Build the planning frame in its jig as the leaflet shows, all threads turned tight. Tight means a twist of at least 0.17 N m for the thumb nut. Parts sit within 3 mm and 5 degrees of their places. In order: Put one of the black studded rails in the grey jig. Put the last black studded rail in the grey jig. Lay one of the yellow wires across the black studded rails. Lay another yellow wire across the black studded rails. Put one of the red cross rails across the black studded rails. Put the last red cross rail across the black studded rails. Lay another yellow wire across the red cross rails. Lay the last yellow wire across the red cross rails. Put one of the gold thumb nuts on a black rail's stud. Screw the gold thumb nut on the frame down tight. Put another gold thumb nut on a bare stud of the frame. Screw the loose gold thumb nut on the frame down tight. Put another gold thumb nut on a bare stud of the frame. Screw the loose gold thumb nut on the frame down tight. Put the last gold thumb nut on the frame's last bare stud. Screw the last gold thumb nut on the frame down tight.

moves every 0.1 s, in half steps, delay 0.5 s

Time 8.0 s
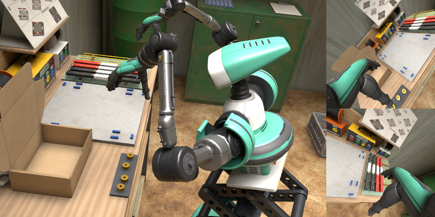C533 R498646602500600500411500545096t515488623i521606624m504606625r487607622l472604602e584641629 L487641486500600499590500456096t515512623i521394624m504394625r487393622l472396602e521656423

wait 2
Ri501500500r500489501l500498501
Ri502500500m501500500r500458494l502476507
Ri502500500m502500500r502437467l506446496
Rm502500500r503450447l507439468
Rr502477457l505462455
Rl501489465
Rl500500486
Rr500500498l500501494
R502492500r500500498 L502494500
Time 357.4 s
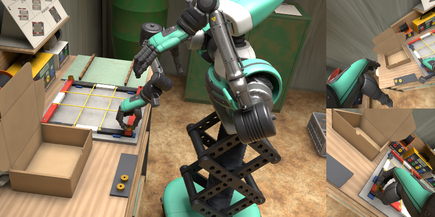C533 R485695513499600500400499500015t516531624i524560625m505562625r490541559l479540553e499638598 L507609463500600499598500519096t515512623i521394624m504394625r487393622l472396602e571627436

R500500502500518500500r499501499
R500498502500518500500t504528489i498489496m499484493e505496484
R500498502500516500500t505529488m498483492
R500498502500512500500
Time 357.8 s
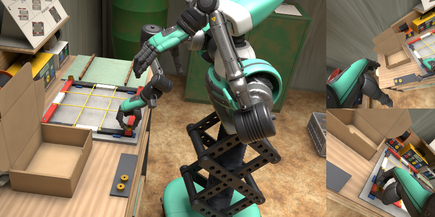C533 R485695513499600500401499512015t514531624i524560625m507563625r490542557l478542551e499639596 L507609463500600499598500519096t515512623i521394624m504394625r487393622l472396602e571627436

R500498504500508500500t507529488
R500498504500508500500
R500498502500506500500
R500500502500506498500
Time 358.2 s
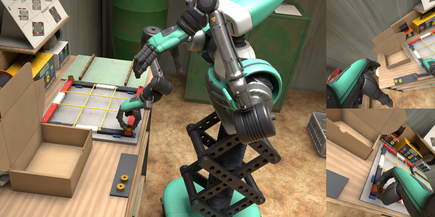C533 R485695513499600500403499525015t512532624i524559624m507563625r490543556l478542551e500639592 L507609463500600499598500519096t515512623i521394624m504394625r487393622l472396602e571627436

R500498502500510498500t508528489m501485493
R500498502500516500500
R500498502500516500500
R500498502500510500500
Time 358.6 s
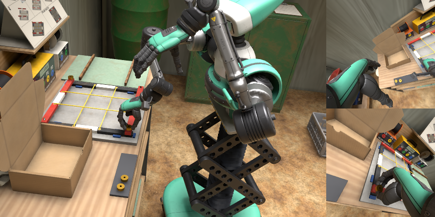C533 R485695513499600500405499531014t512532624i525559624m504562625r490543556l478542551e501640591 L507609463500600499598500519096t515512623i521394624m504394625r487393622l472396602e571627436

R500498502500508500500t509527489m500485493
R500498502500508500500
R500498502500506500500t510526490i496490496
R500498502500506500500
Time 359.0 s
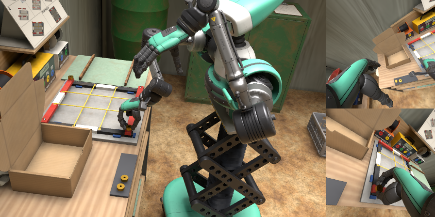C533 R485695513499600500408499539013t511532623i525559624m505562625r490543556l478542551e501640589 L507609463500600499598500519096t515512623i521394624m504394625r487393622l472396602e571627436

R500500502500498500500
hold
R502498502t511526489m500486493
hold
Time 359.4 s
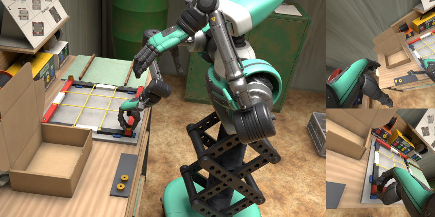C533 R485695513499600500410499544013t511532623i525559624m506562625r490543556l478542551e502641587 L507609463500600499598500519096t515512623i521394624m504394625r487393622l472396602e571627436

hold
Rt506514496i499494498m500492497
Rt499500500i500499500m500499500
Rt499499500i500501500m500501500
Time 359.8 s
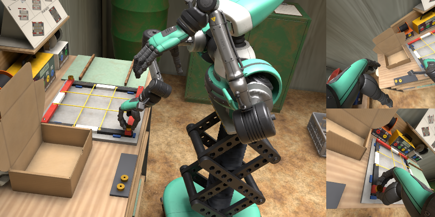C533 R485695513499600500410499543014t511532624i524559624m506562625r490543556l478542551e502641588 L507609463500600499598500519096t515512623i521394624m504394625r487393622l472396602e571627436

Rt500499500i499502500
Rt500499500i499502500m500502500
Rt501498500i500502500m500502500
Rt502493500i500507500m500507500r500500503l500499503
Rt503494500i500508500m500505500r500499504
Rt502496500i499506500m500503500r500498507l501498506
Rt502499500i500502500l500499503
